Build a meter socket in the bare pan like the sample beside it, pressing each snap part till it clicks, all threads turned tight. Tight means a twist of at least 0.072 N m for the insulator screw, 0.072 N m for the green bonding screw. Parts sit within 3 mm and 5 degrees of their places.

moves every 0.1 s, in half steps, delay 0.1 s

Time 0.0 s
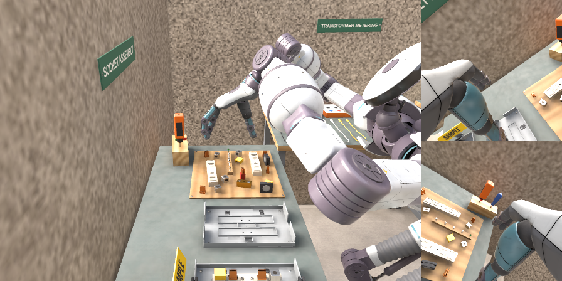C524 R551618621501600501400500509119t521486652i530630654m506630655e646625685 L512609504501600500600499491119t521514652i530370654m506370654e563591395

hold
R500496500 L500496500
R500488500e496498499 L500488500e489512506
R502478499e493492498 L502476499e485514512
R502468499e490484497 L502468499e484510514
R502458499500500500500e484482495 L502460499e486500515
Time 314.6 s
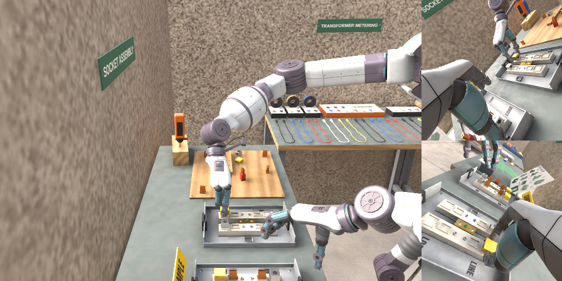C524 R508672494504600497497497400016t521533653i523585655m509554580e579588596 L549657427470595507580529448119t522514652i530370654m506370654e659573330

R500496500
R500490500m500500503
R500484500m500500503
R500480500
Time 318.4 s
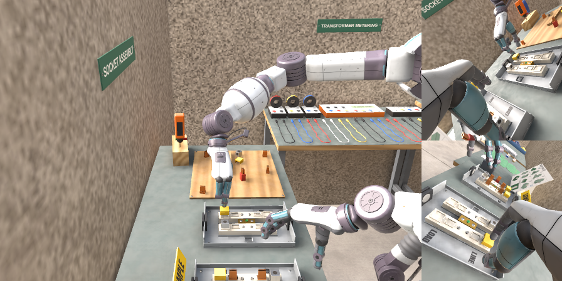C524 R508666500500600502497502400020t521530653i523586655m509555593e580581602 L549657427470595507580529448119t522514652i530370654m506370654e659573330

R502458502500504500500e502470510
R503444506500510500500e506458519
R507450529500522500500e518452543
R514472552500532500500e530458564
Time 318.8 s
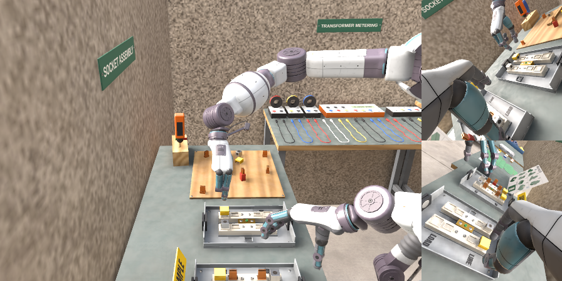C524 R508657501500600502492502400020t521530653i523586655m509555593e582573606 L549657427469595507580529448119t521514652i530370654m506370654e659573330

R517490570498538500500e538460574
R517496572498540500500e541458570
R517500572498542500500e542456564
R517500570500542500500e541452556
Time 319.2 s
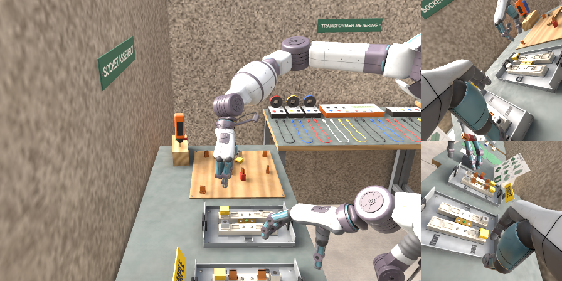C524 R512654514500600501466501406020t521530653i523586655m509555593e590565620 L549657427469595507580529448119t522514652i530370654m506370654e659572330

R517502570500540500500e537450548
R517502570500540500500
R517500572500540500500
R517500572500540500500
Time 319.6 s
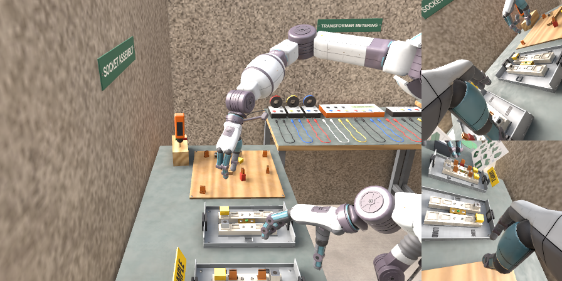C524 R515655528500600501441501419020t521530653i523586655m509555593e598555630 L549657427470595507580529448119t521514652i530370654m506370654e659573330

R517500572500540500500
R517500572500540500500e542478541
R517500572500542500500
R517500570502542500500
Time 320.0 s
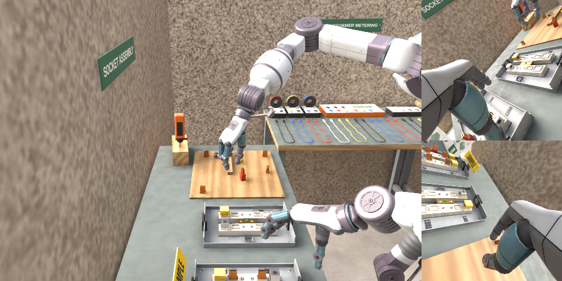C524 R519655542500600500421500438020t521530653i523586655m509555593e606551638 L549657427470595507580529448119t522514652i530370654m506370654e659573330

R517500570502542500500
R517500570500540502500
R517502572500540502500e548516542
R517502572500540500500e543512535
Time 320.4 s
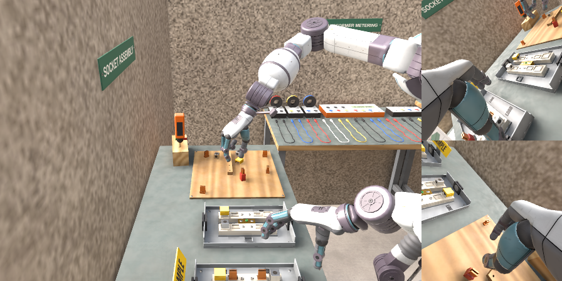C524 R521654555500600501408500460020t521530653i523586655m509555593e613554645 L549657427470595507580529448119t522514652i530370654m506370654e659573330

R517500570502540500500e540510531
R517502570502542500500e538514528
R519500570502542500500e537510526
R517500570500540500500e534508522
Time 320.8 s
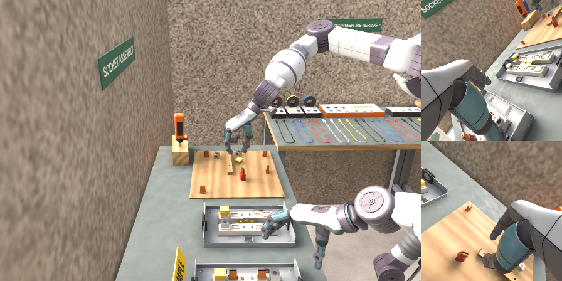C524 R525655569500600501401500487020t521530653i523586655m509555593e622557652 L549657427470595507580529448119t521514652i530370654m506370654e659573330

R519504570500540500500e532510521
R517506570500540500500e530512519
R517512570502540502500e525512516
R516520566502540500500
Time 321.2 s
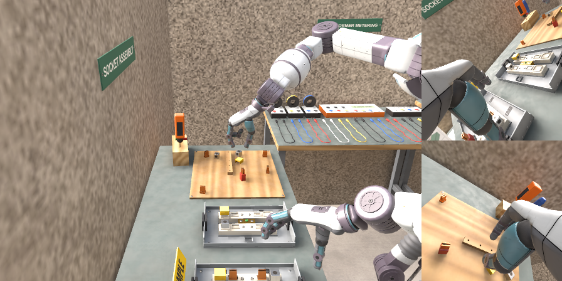C524 R528655583500600500401500515020t521530653i523586655m509555593e629559657 L549657427470595507580529448119t521514652i530370654m506370654e659573330

R515534558502540500500
R511546551500540500500
R508556533502536500500
R504556520502530500500e473520485
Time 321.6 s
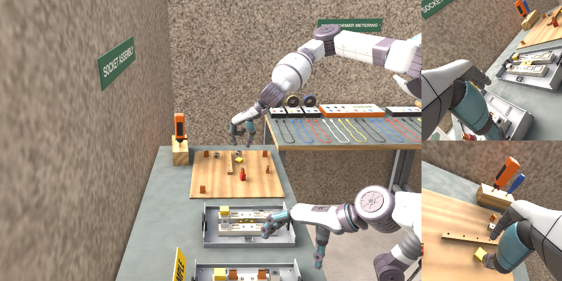C524 R531661595500600501409499542020t521530653i523586655m509555593e632563659 L549657427470595507580529448119t522514652i530370654m506370654e659573330

R501540506502520502500
R500522502500512502500
R502510500
hold
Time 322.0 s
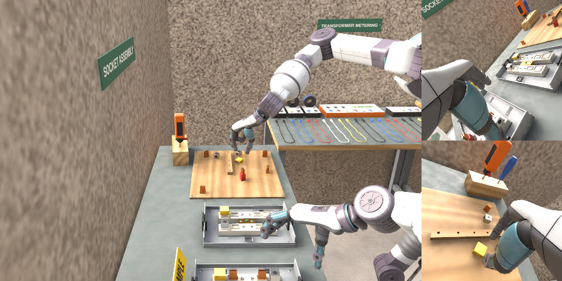C524 R532669598499600501417499556020t521530653i523586655m509555593e629566657 L549657427470595507580529448119t521514652i530370654m506370654e659573330

R500500500
hold
hold
hold
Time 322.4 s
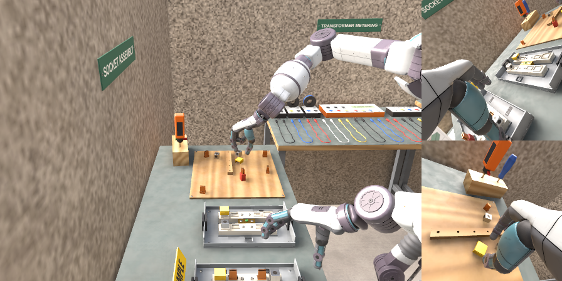C524 R532670598499600501417499556020t521530653i523586655m509555593e628566657 L549657427470595507580529448119t521514652i530370654m506370654e659573330

hold
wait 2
R500498500
hold
hold
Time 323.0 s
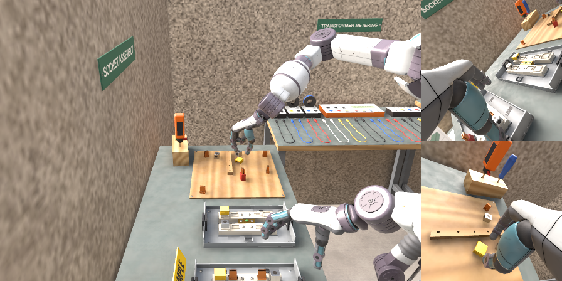C524 R532669598499600501417499556020t521530653i523586655m509555593e628566657 L549657427470595507580529448119t521514652i530370654m506370654e659573330

hold
R494516501500502498500
R490534500
R492542499498502498500
R496538499
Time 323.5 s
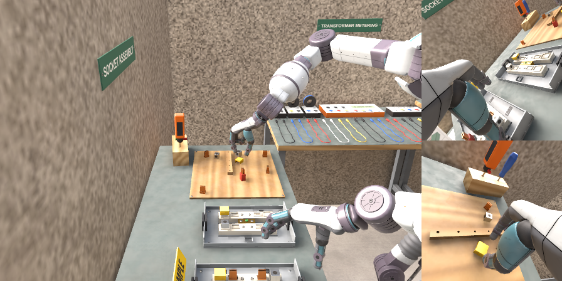C524 R531673598500600501418500557020t521530653i523586655m509555593e626569655 L549657427470595507580529448119t522514652i530370654m506370654e659573330

R498528500e491508496
R502524500
R502514500
R500506500
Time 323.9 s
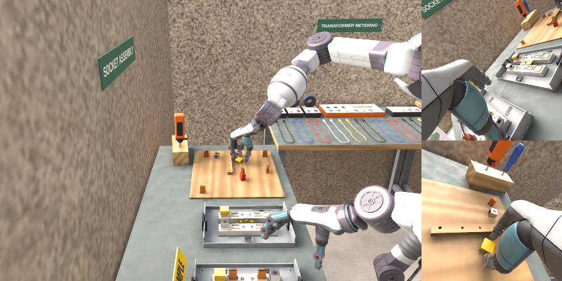C524 R531679598500600500418500557020t521530653i523586655m509555593e625570655 L549657427470595507580529448119t522514652i530370654m506370654e659573330

R500504500
hold
hold
hold
